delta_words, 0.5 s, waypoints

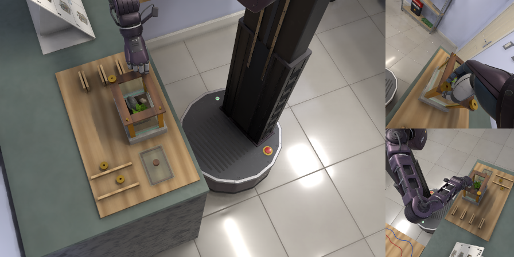R -122 1026 668, 0 100 0, 26 0 -97, 10, tips 9 23 104, 15 53 106, 6 37 60, -8 35 54, -18 33 49. Base. Camera 2066, 2 91 42, 100 -2 0

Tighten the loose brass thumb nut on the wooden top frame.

R right 0 open 9t500494500i501505500m500500499r500500500l500500500 B500500500
